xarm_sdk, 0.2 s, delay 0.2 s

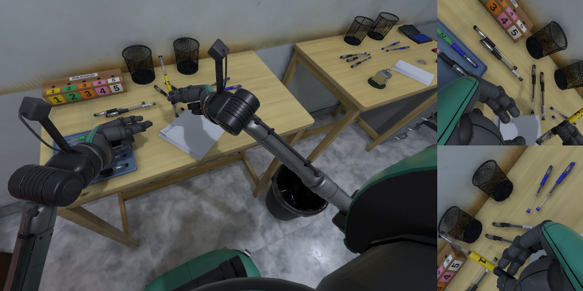R 532 -110 876, 58 71 -39, 59 -70 -40, 6, tips 15 35 124, 24 57 125, 7 56 125, -10 41 62, -21 40 56. L 487 -15 862, 31 -92 -25, -77 -40 50, 24, tips 15 -27 125, 24 -66 126, 6 -66 125, -10 -40 66, -22 -39 60. Base. Head -24 46. Camera 151 -33 1228, 49 -28 -83, -40 -91 8
right.set_servo_cartesian([532.2, -109.9, 875.8, -134.8, -56.2, 0.0])
right.set_gripper_position(54)
right.move_thumb(15.1, 35.2, 124.3)
right.move_index(23.7, 56.8, 125.4)
right.move_middle(6.7, 56.0, 125.1)
right.move_ring(-9.5, 40.9, 62.0)
right.move_little(-21.2, 40.2, 56.0)
left.set_servo_cartesian([487.1, -14.6, 861.6, 116.5, -55.7, -3.6])
left.set_gripper_position(212)
left.move_thumb(15.2, -27.3, 124.5)
left.move_index(23.5, -66.2, 125.6)
left.move_middle(5.9, -66.4, 125.0)
left.move_ring(-9.9, -40.0, 66.2)
left.move_little(-21.5, -39.2, 59.9)
base.move(0.0, 0.0, 0.0)
head.move(-24.0, 46.1)

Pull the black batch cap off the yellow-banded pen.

right.set_servo_cartesian([532.3, -109.6, 875.8, -134.7, -56.2, -0.1])
right.set_gripper_position(0)
right.move_thumb(15.1, 39.3, 122.7)
right.move_index(23.8, 55.4, 124.9)
right.move_middle(6.4, 54.2, 124.2)
right.move_ring(-9.6, 40.6, 62.0)
right.move_little(-21.0, 40.2, 55.9)
left.set_servo_cartesian([495.9, -51.5, 852.7, 114.6, -55.7, -2.5])
left.set_gripper_position(210)
left.move_thumb(15.1, -27.2, 124.5)
left.move_index(23.5, -66.4, 125.6)
left.move_middle(5.8, -65.7, 125.4)
left.move_ring(-10.7, -40.1, 66.2)
left.move_little(-20.4, -39.2, 59.9)
base.move(0.1, 0.0, 0.0)
head.move(-23.9, 46.0)
